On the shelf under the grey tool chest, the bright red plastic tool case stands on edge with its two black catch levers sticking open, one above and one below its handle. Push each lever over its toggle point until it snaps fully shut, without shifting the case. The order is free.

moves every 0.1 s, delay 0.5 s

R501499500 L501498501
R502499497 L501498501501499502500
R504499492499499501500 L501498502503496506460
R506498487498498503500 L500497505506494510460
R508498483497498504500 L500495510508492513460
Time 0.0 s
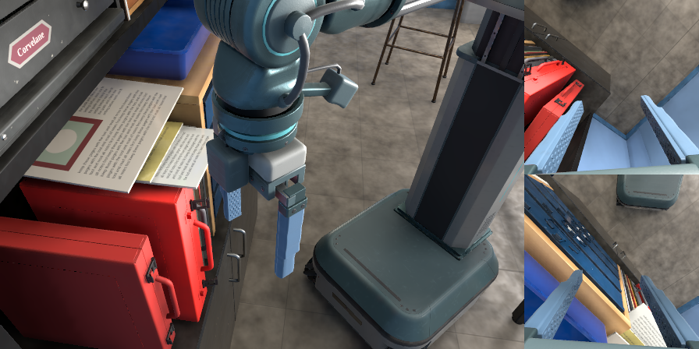C544 R492589442500600500561500420080e515526454 L499589317500600500560500420080e520526332

R508498481496498504500 L499493515508491514460
R508498480496497503500 L498490520508491514460
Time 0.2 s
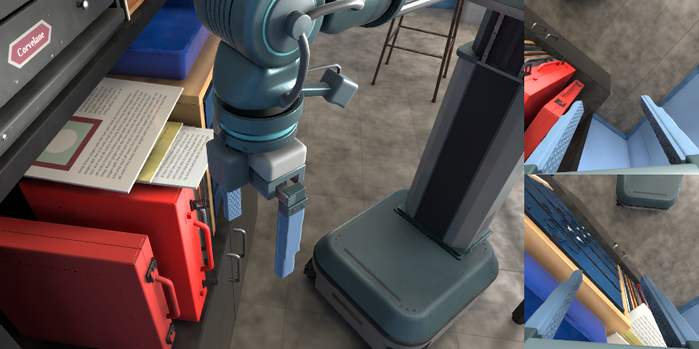C544 R492589442500600500560500420080e516526454 L499589317499600501560501420080e521526331

R508498481497497503500 L497488524509491515500
R509498481497498503500 L497486526509491515500
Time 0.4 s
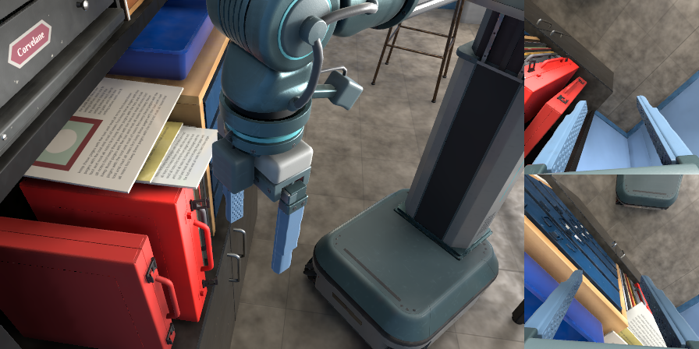C544 R493589439498600499562500421080e517526452 L499589318493600504564508423054e524526330

R509498482496498504500 L497484529509491515500
R509497482496498504500 L496482532509491515500
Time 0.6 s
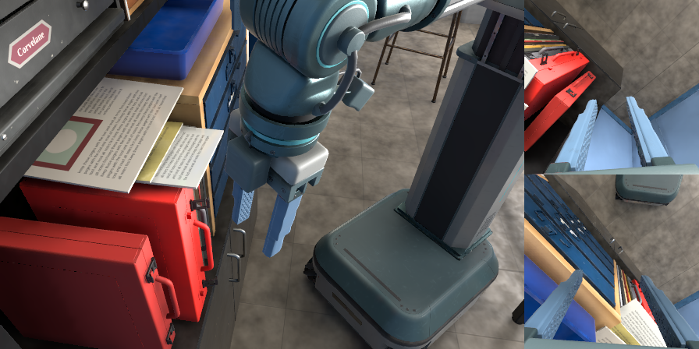C544 R495589435495600496563500422080e520526451 L499588321482598509567519428026e530526331

R510497482497498504500 L495480534508491515500
R510497482497497503500 L495478534508491515500
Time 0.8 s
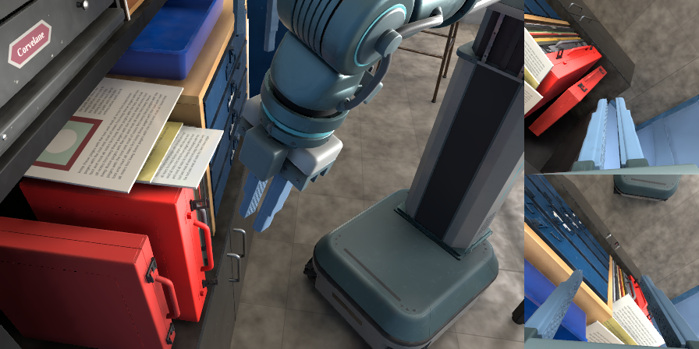C544 R496589431493600494564500424080e523526448 L498586326471595514569530434000e536526333

R510497483496497503500 L496476534509491515500
R510497483496498503500 L496475533509491515500
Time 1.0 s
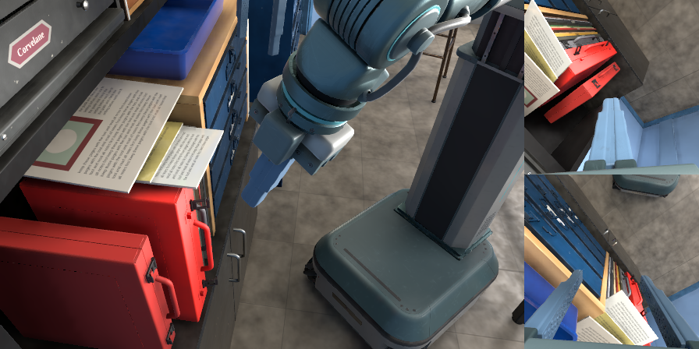C544 R498589427491599491566500424080e525527447 L497583331460590517569542441000e542527337

R510496483497498504500 L496473532509491515500
R510496484497497504500 L496472531509491515500
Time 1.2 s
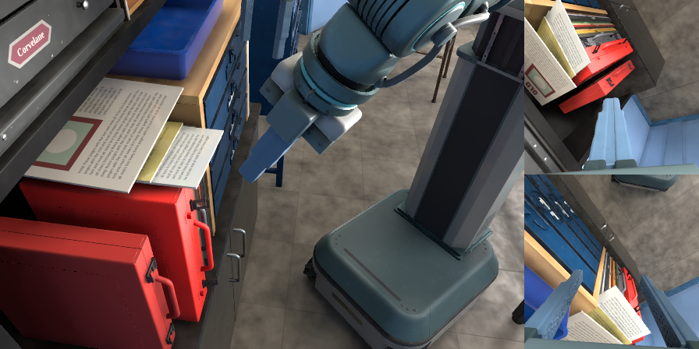C544 R500588423488599489567500425080e528526445 L496580338450584520568552449000e547526342

R511496484497497503500 L497471528509491515500
R511496485496498503500 L497470525508491515500
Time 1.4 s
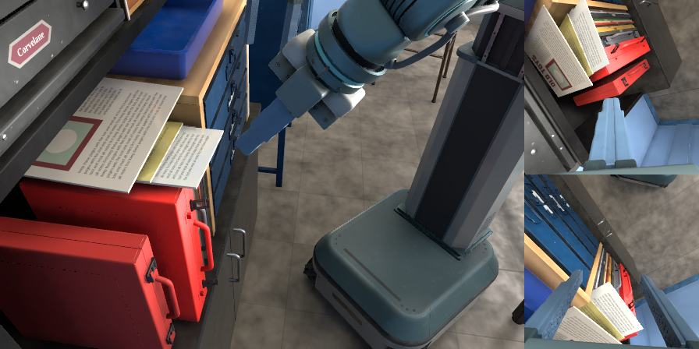C544 R502588419486598486568499427080e531526444 L495575345440577521565562457000e552526348

R511496485496498503500 L498469521508491515500
R512496485497497504500 L498467517509491515500
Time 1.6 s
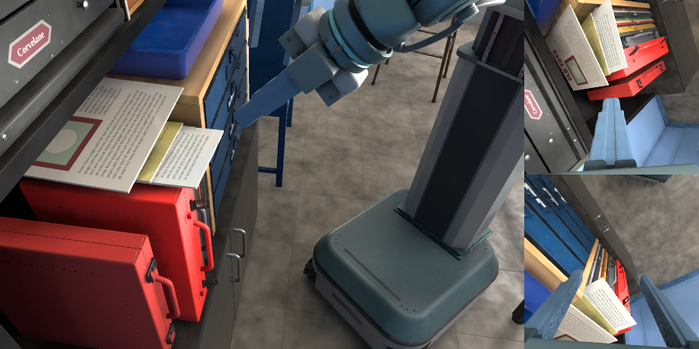C544 R504588415484597484569500428080e534526442 L493570352431569521561571465000e557526354

R511496487497497503500 L499470511508492514500
R509496489497498503500 L500475506506493511500
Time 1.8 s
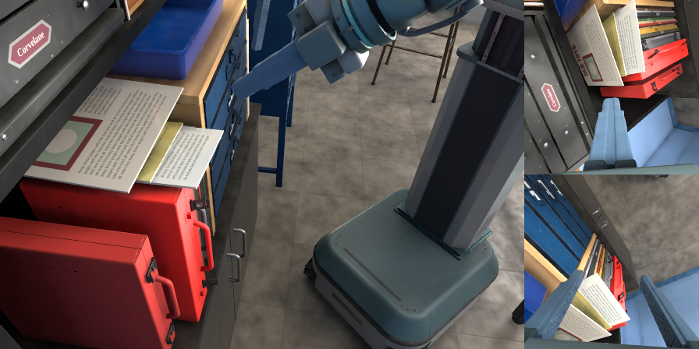C544 R506587412482597482571500429080e537526441 L493564358423560520555579474000e562526360

R506497493 L501483503504495507500
L501491502502498504500
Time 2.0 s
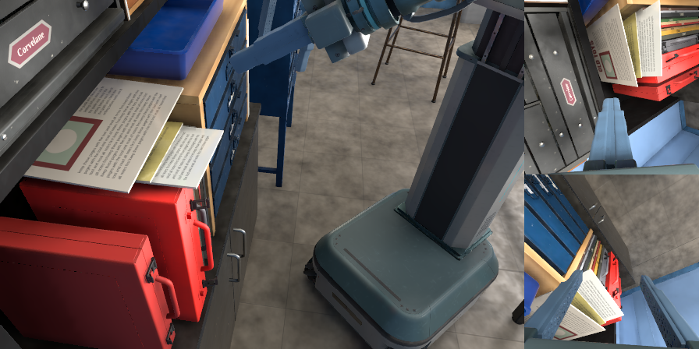C544 R508587408480596479572500430080e539526440 L492558362416551518548586482000e565526366

hold
hold
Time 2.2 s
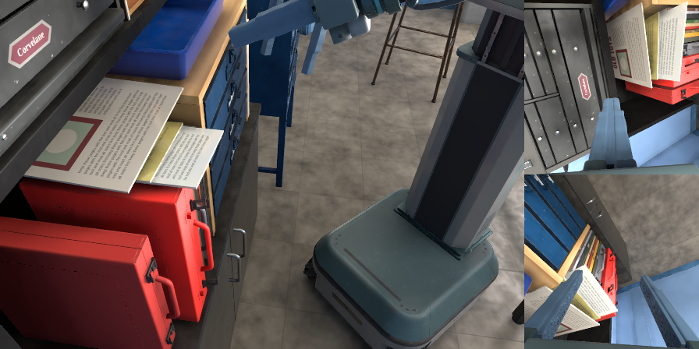C544 R511586405478595477573500432080e542526439 L491552365410541516540591490000e569526370

hold
hold
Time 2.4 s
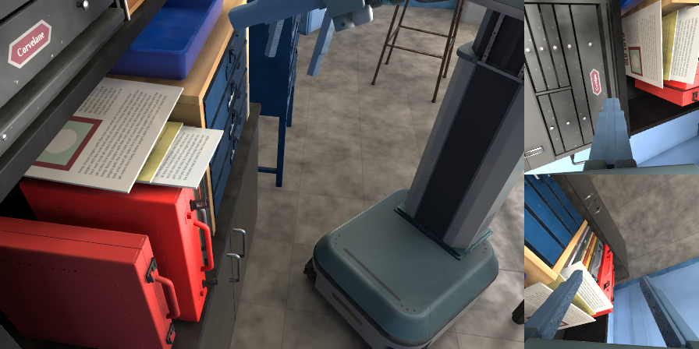C544 R512586403477594475574500433080e544526438 L491549365407535513535594495000e570526372

hold
R501499502 L501498501
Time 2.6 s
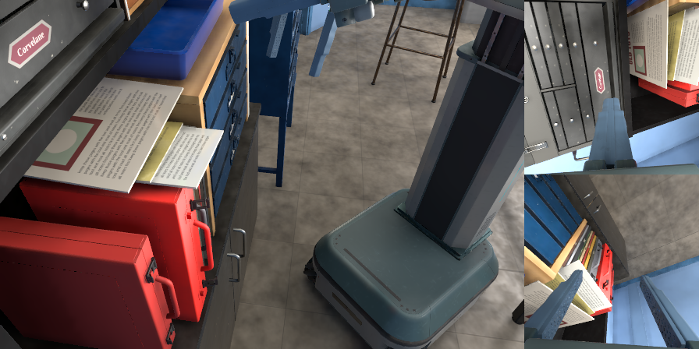C544 R512586403477594475574500433080e544526438 L491548366407534513534594495000e571526372

hold
hold
L501499501
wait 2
